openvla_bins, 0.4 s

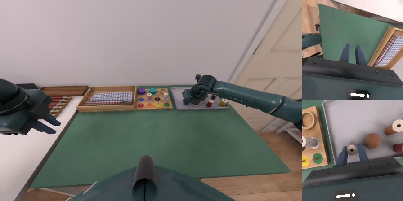R 220 1 606, -2 32 95, 100 -4 3, 30. L -324 88 332, -1 64 77, -4 -77 64, 18. Base. Camera 438, 0 -75 -66

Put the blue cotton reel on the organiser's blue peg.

128 126 126 128 128 128 57 128 128 128 128 128 128 42 128 128 128
